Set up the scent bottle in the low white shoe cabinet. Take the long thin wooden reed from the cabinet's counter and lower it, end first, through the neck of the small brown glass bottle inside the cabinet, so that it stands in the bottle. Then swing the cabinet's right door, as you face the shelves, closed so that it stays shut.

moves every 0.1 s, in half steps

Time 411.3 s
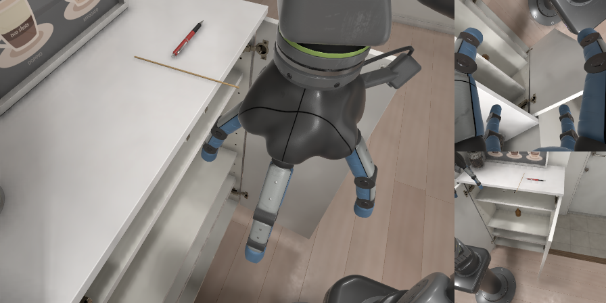C553 R517573297500600500460500408150t500414647i586500647m500586647r414500647e599551289

hold
R500502504502498502500t500506500i494500500m500494500r506500500
R502506510504496508500t500512500i489500500m500489500r511500500
R505514520513492514500t500511500i489500500m500489500r511500500
R509522530523486521500t500509499i490500499m500490499r510500499
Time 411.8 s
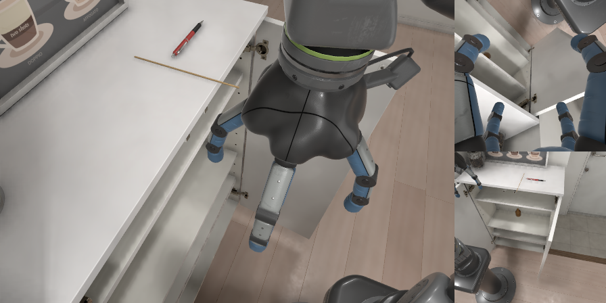C553 R518574298496600503462501408134t500425647i575500647m500575647r425500647e601552290

R511530538535480525500t500506500i489500500m500489500r511500500
R516534541543478528500t500505500i489500500m500489500r511500500
R516538541547476528500t500505500i488500500m500488500r512500500
R516538541549476528500t500507500i489500500m500489500r511500500e585558533
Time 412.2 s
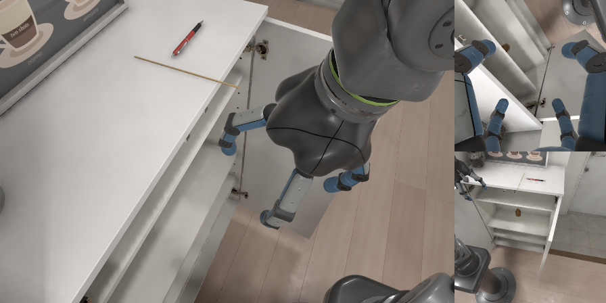C553 R519580306480595523472517406114t500432647i563500647m500563647r437500647e614559295

R514538543549476528500t500508500i489500500m500489500r511500500
R514538547549478528500t500508500i488500500m500488500r512500500
R514538551547480530500t500508500i488500500m500488500r512500500
R512536558547480534500t500509500i488500500m500488500r512500500e589594523
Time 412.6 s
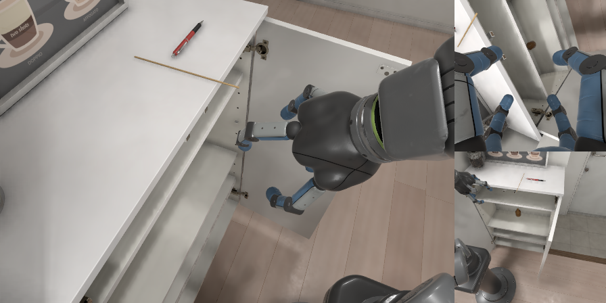C553 R521586314461580545480540411091t500442647i549500647m500549647r451500647e629570300

R511536568543478536500t500509500i488500500m500488500r512500500e589612527
R507534576540476540500t500511500i488500500m500488500r512500500e587630527
R505536586532474541500t500512500i487500500m500487500r513500500e587640513
R504536594526470541500t500512500i487500500m500487500r513500500e582642489
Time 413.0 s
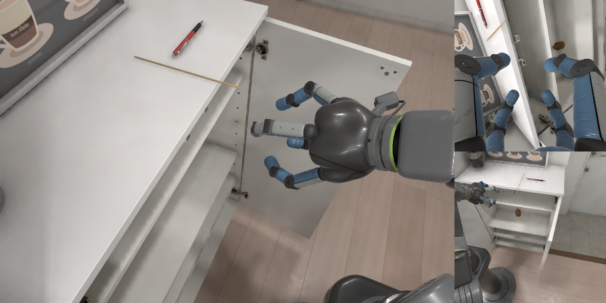C553 R522591327439557555480556420063t500455647i535500647m500535647r465500647e644591304

R502534602520468541500t500512500i487500500m500487500r513500500e573634469
R500534608514466541500t500513500i492500500m500492500r508500500e560616458
R500532606512468542500t500513500i494500500m500494500r506500500e546584450
R502532602514472541500t500513500i496500500m500496500r504500500e532552451
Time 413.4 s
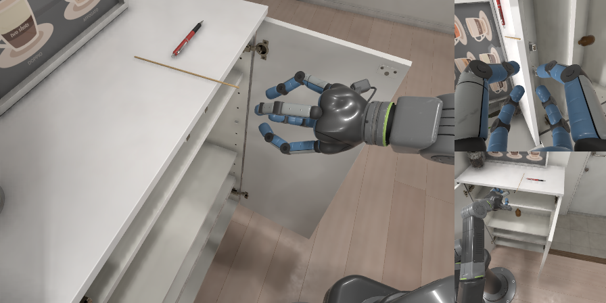C553 R521596344418535545482560422036t500471647i523500647m500523647r477500647e655611298

R503526584513482536500t500502499i493500498m500493498r507500498e520526461
R504520562511490526500t500504498i490500496m500490496r510500496e511512476
R503512536509496514500t500501499i499500499m500499499r501500499e506504488
R503506518504500506500t500506499i497500499m500497499r503500499e502500492
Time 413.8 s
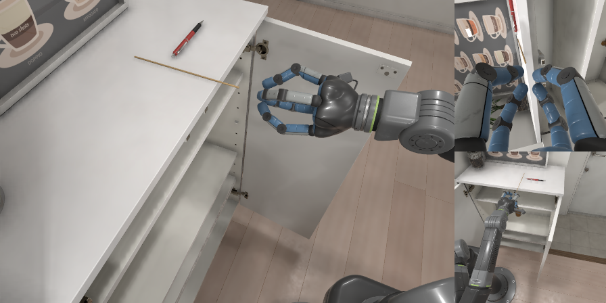C553 R521599355409517539479562424022t500477646i515500645m500515645r485500645e657615293

Rt500506499i496500499m500496499r504500499e502498496
Ri495500498m500495498r505500498
Rt500499502i505500502m500505502r495500502
Rt500497502
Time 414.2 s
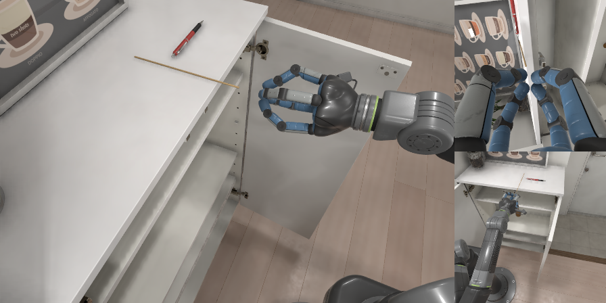C553 R521600356409516539478562425015t500482645i513500644m500513644r487500644e657615293

R496500502500500502500e500490496
R488500506502500506500e496474494
R476502513504500512500e490442490
R463502517507500518500t500501500i499500500m500500501r500500501e475396483
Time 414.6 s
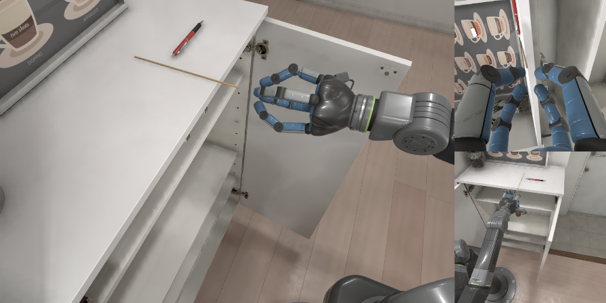C553 R519599357409513540476562426023t500480647i519500646m500519646r481500646e657611292

R457502520507500520500t500502499i497500499m500497499r503500499e455352474
R455502520507500518500t500506498i492500497m500492497r508500497e435336475
R459502520504500512500t500502500i498500500m500497499r503500499e427356483
R461502520504500508500t500503499i495500498m500495498r505500498e432392499
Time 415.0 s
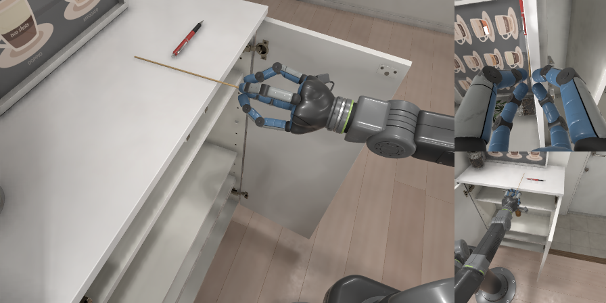C553 R512600360408502540470562428014t500484645i515500645m500515645r485500645e648586289

R467500517t500499501i503500502m500503502r497500502e446430510
R472500513t500499501e460456512
R482498507e476474507
Re488486502
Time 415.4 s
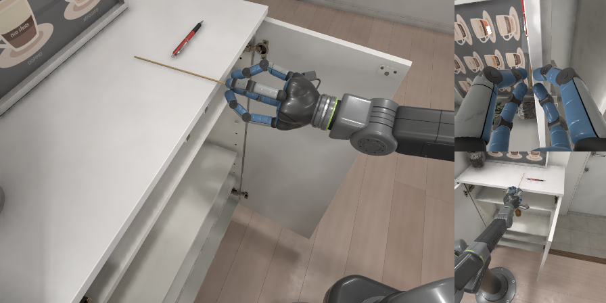C553 R507600362408500539469563429018t500483647i517500647m500517647r483500647e640577291

hold
Rt500501500i499500500m500499500r501500500
Rt500505500i495500500m500494500r506500500
Rt500505500
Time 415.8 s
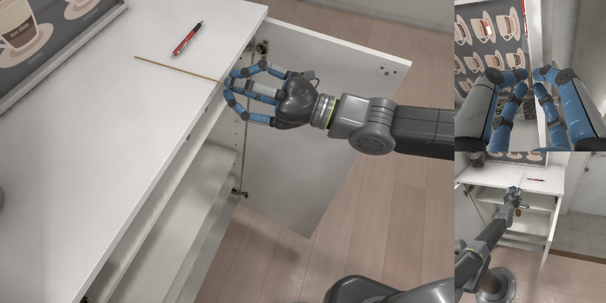C553 R507599363408500540469563429013t500485647i515500647m500515647r485500647e639576291

Rt500505500i494500500m500494500r506500500
Rt500505500i494500500m500494500r506500500
Rt500505500i494500500m500494500r506500500
Rt500506499i494500499m500493499r507500499
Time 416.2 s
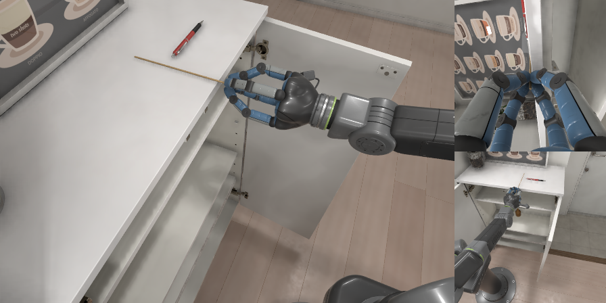C553 R507599363408500540469563429002t500491647i509500648m500509648r491500648e639576291

Rt500503499i497500498m500496498r504500498
Rt500504498i493500496m500492496r508500496
Rt500506496i490500494m500490494r510500494
Rr509500495
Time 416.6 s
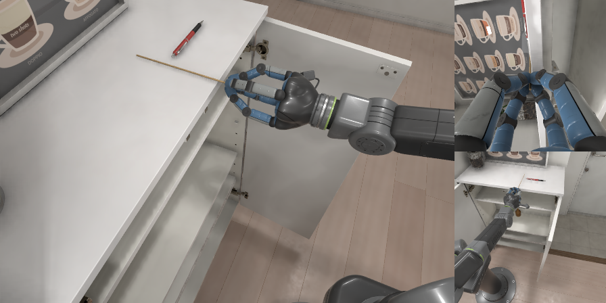C553 R507599363408500540469563429000t500492647i508500647m500507647r493500647e639576291

Ri491500496
Rm500492495
R508498496t500509495i487500492m500487492r513500492
R520494491500496502500t500511494i484500490m500484490r516500490e542554504
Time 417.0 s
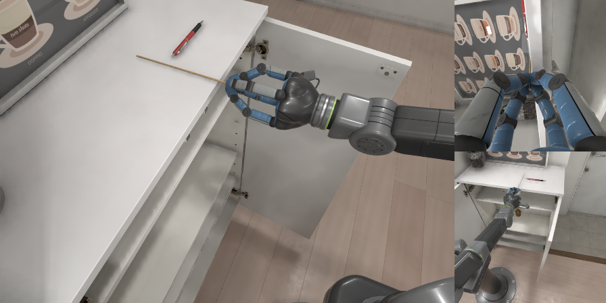C553 R507599362408500540469563429000t500492646i507500646m500507646r493500647e640576291

R533490485500494502500e566598509
R541486486502492504500e570604503
R545484484502492504500e541548470
R545486486502492502500e512488439
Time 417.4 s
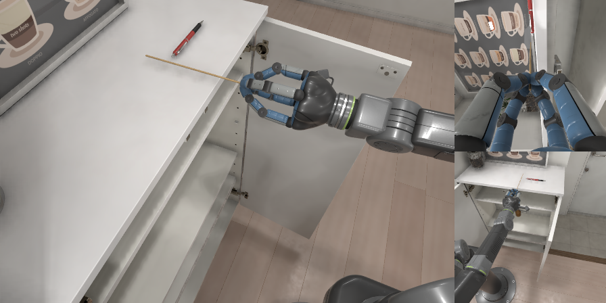C553 R514597360407498536471563428000t500493646i507500646m500507646r493500647e650590290

R543488482502490502500e493454424
R559486476504488502500
R591480464506482508500
R620480455508476508500
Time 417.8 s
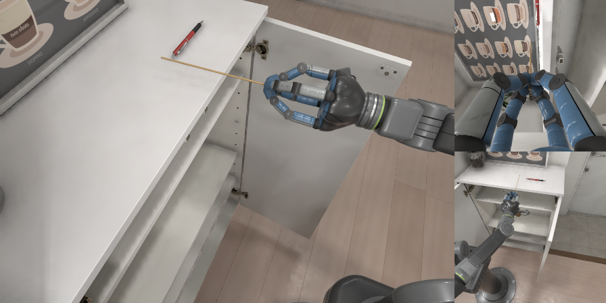C553 R526594355404495529475564428000t500493646i507501646m500507646r493500647e648582275

R636486449508472508500e512518393
R626498453508472504500e529550425
R605514462506474500500e536566459
R579528471506476494500e529556483
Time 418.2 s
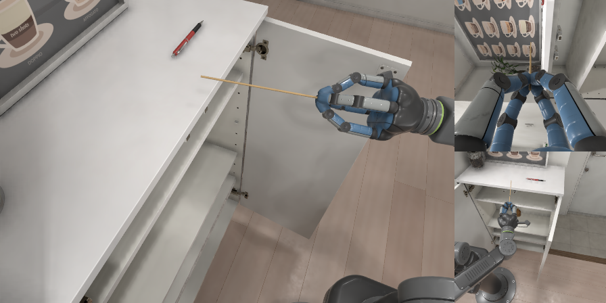C553 R546594347401492514484567427000t500493646i507501646m500507646r493500647e651587259

R563540478504478488500e538576501
R539564486503480476500e541586524
R512592498501480464500i485498491m499485491e538584549
R480612509498484454500e513522564
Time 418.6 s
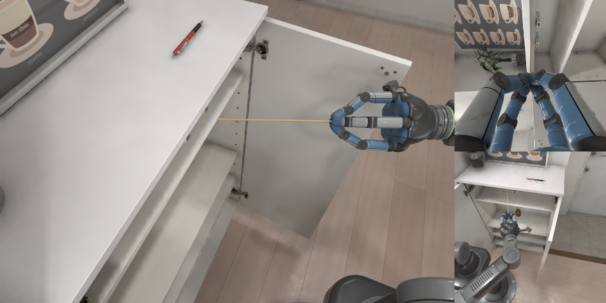C553 R552606344400506502503569427000t500493646i507500646m500507646r493500647e657600261

R457618514496488450500e489466570
R441616516496492448500e467422573
R433614517496494448500e453410580
R423612517496496452500e443410588
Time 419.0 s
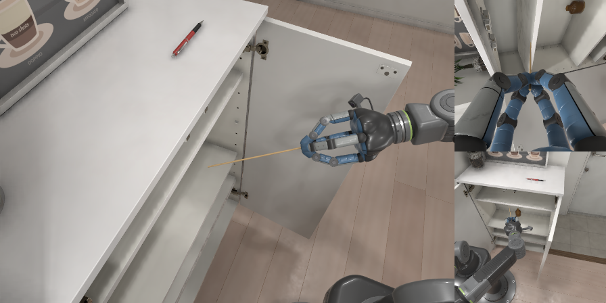C553 R542627347406535496526562426000t500493646i507500646m500507646r493500647e654593274

R415608515496498456500e434416595
R403606516497504462500e426426601
R394600514497508466500e418436603
R386598512499514474500
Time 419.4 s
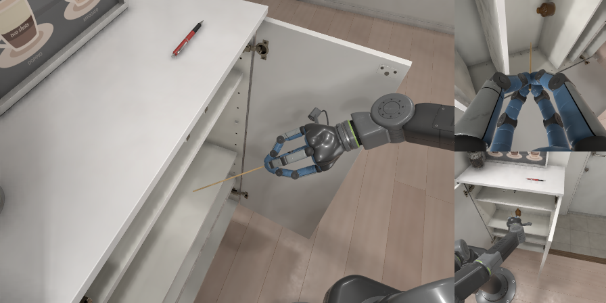C553 R526645350416554496538553424000t500493646i507500646m500507646r493500647e643580291

R382592507501518480500
R378590501502524488500
R376588495504526492500
R376588491506530494500
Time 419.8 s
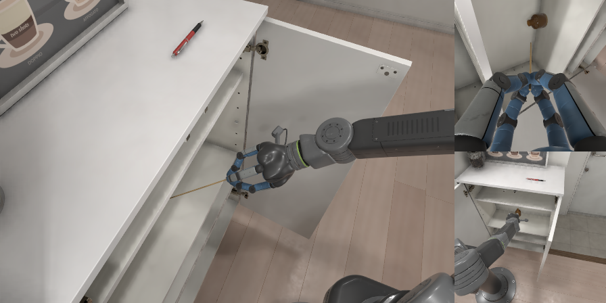C553 R505661351420560506532551420000t500493646i507500646m500507646r493500647e627575309

R373586487506532496500i485500491m500485492r516499491
R371580487506532496500e372528609
R371576489506530496500e362542603
R376568491506528492500e353542586
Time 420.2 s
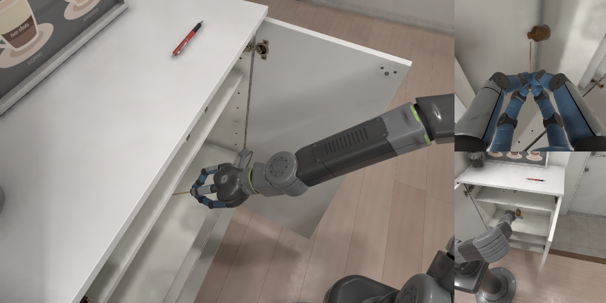C553 R484674349424562522520553417000t500492646i507500646m500507647r493500647e607579328

R384558493506524490500
R408540496504518492500
R436526499502512494500
R468512501
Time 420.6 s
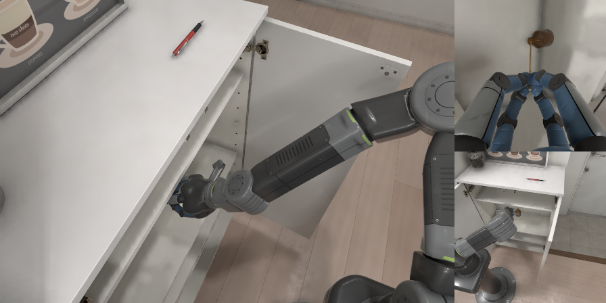C553 R469681349430564530514554417000t500492646i507500646m500507647r493500647e586584337

R486506501
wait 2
R500500500
hold
R496502498
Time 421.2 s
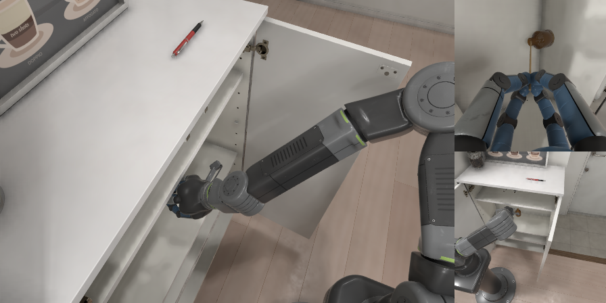C553 R468682349430565531513554417000t500492646i507500646m500507647r493500647e583585337

R490506498
R484512497
R480516497
R478518499
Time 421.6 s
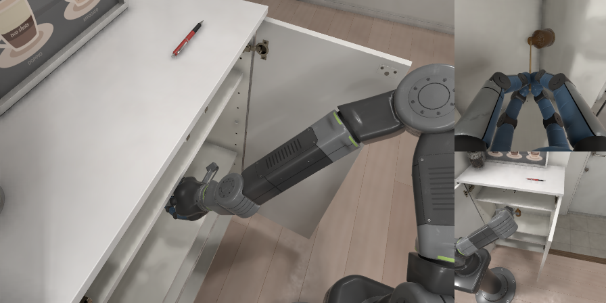C553 R465684348430565531513554417000t500492646i507500646m500507647r493500647e581586338

R476520503
R478520509502500500500
R478522509e476518509
R482518509
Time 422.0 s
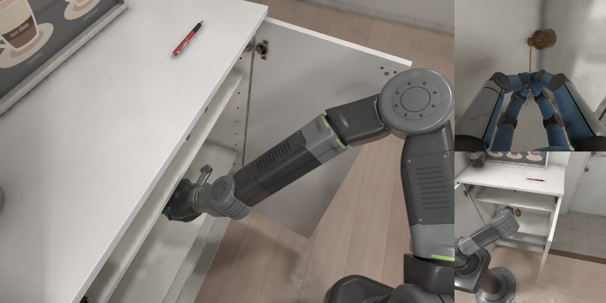C553 R461687350430565531513554417000t500492646i507500646m500507647r493500647e577590340

R486514507
R492508504
hold
hold
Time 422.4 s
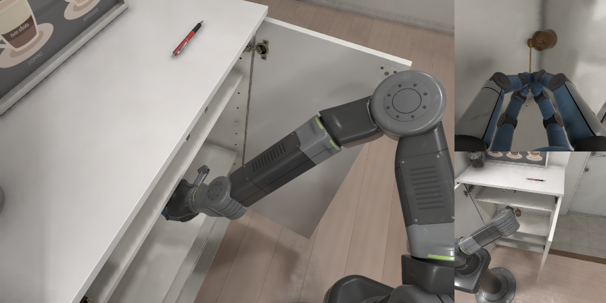C553 R460689350430565531513554417000t500492646i507500646m500507647r493500647e575592341

hold
R494494502500500502500t500510494i487499493m500487492r514500491
R488490504502500506500t500508496i490499495m500490494r511500494
R480482509502500510500t500506497i493499496m500492496r509500495
R474478511505500514500t500505497i494499497m500494497r507500496
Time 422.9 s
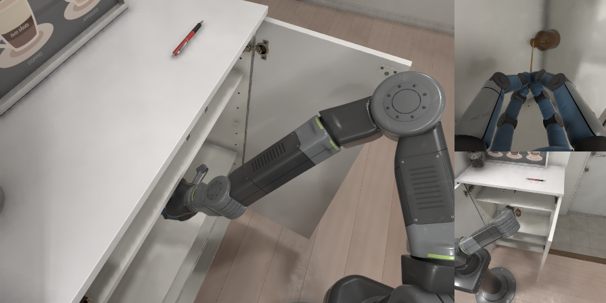C553 R458687351429563531512555418000t500492647i508500647m500507647r493500647e576593342

R470476513505500514500t500505497i495499497m500495497r506500497
R469480515505500514500t500504498i495499498m500496498r505500497
R469492515504500512500i496499498
R470506513t500504498m500497498r505500497
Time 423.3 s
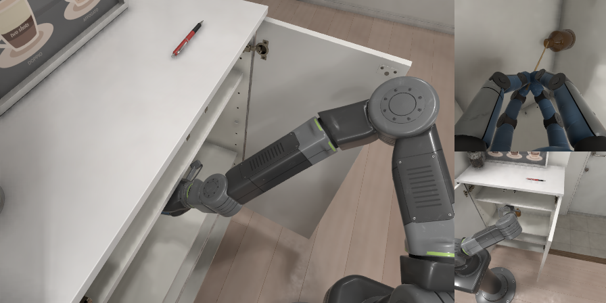C553 R453683353424556533508558419000t500491647i508500647m500507647r492500647e577598344

R476516511t500504498i497500499m500497499r505499498
R484518507
R490512504t500503498m500497499r505499498
hold
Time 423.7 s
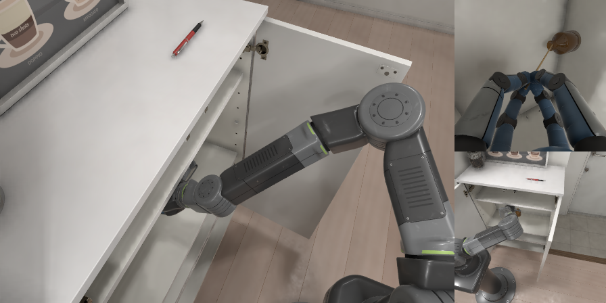C553 R450686355423555533507559419001t500491647i508500647m500508647r492499648e574603345

hold
hold
R498504502r504500498
R494510504e492508502
R486516509502500502500e486516505
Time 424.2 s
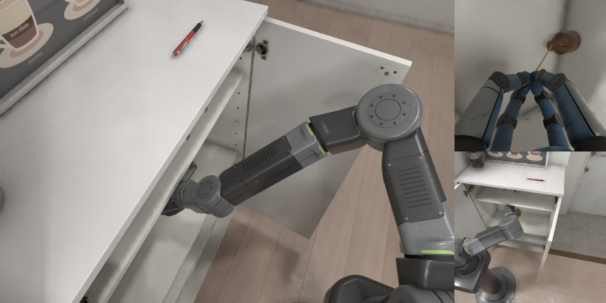C553 R449687355423555533507559419001t500491647i508500647m500508647r492500648e574604346

R480520511m500498499
R476518513502500504500
R472514513502500504500
R471510515502500506500
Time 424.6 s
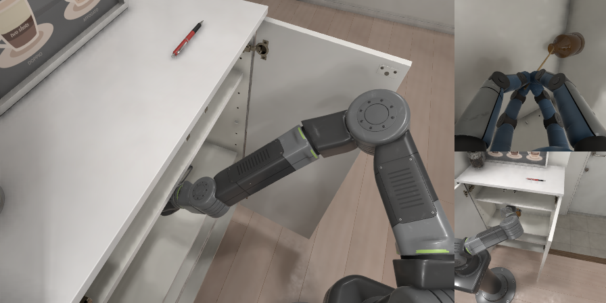C553 R446690357422553534506560420001t500491647i508500647m500508647r492500648e571608346

R466512513502500508500
R468516513502500508500
R470518513
R476516513502502504500
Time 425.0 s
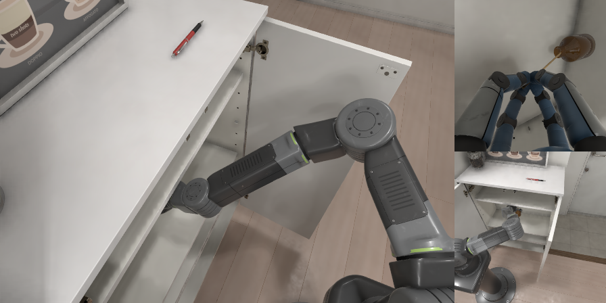C553 R440692360420550535504561421001t500491647i508500647m500508648r491500648e569615348

R482514509
R490510504502500502500
hold
hold
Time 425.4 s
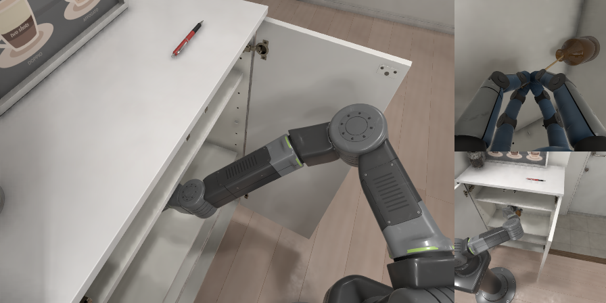C553 R438694361420548535503562421002t500490647i509500647m500508648r491500648e567618348

R500500500
hold
Rt500503499i498499499
Rt500501500i499500500m500499500r501500500
Rt500499500i501500500m500501500r499500500
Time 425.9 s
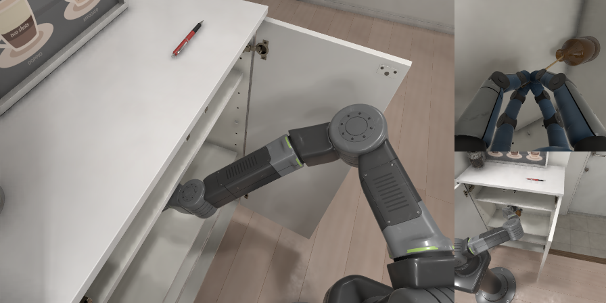C553 R438694361420548535503562422003t500490648i509500648m500509648r490500649e567618348

Ri501500500m500502500r499500500
Rt500498499i502500499r498500499
Rt500498500i503500500m500503500r498500500
Rt500495499i506500499m500506499r494500499
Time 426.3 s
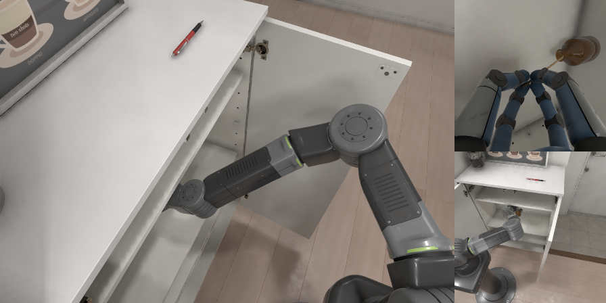C553 R438694361420548535503562422008t500487647i512500647m500511648r488500648e567618348

Rt500490500i510500500m500511499r490500499
Rt500492500
Ri506500500
Rt500499500
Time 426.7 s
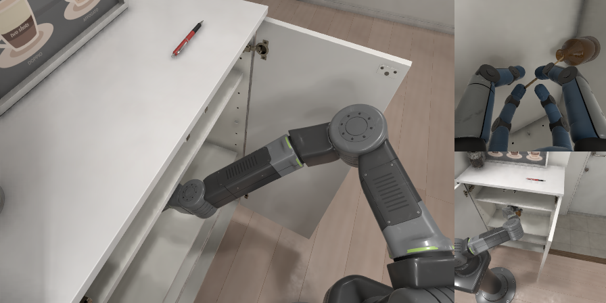C553 R438694361420548535503562422026t500479647i521500647m500521647r479500647e567618348

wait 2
R502498500
R506496498
R518490491e514486499
R534484487e528478501
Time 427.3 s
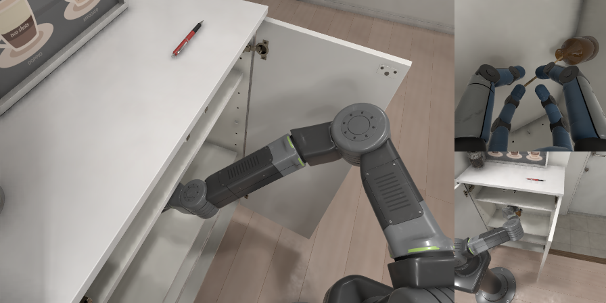C553 R439693360420548535503562422026t500479647i521500647m500521647r479500647e568617348

R555480482e548472502
R577480483500502500500e568470501
R604488490498504498500e590470498
R626496499498504496500e608470494
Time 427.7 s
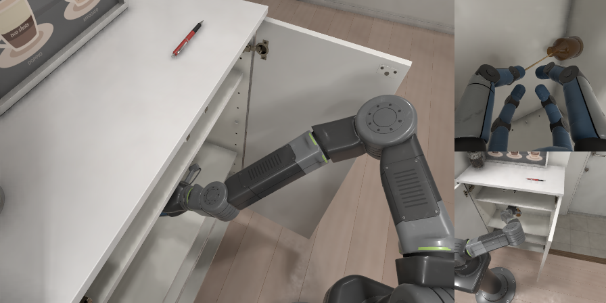C553 R453690358421549536502562421026t500479647i521500647m500521647r479500647e578613348

R642502506498504494500e622470487
R648506508500504492500e627470477
R653506510498504492500e629468467
R653508510498506492500e626468457
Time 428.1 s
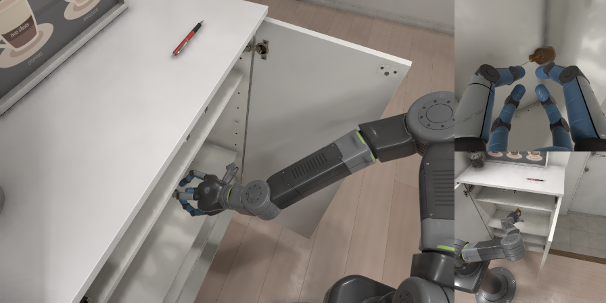C553 R478691359424552538502561421026t500479647i521500647m500521647r479500647e599608345

R653508512498506492500e626466445
R653508510500506492500e624470435
R653508510500506492500e623474425
R653508510500508494500e623480413
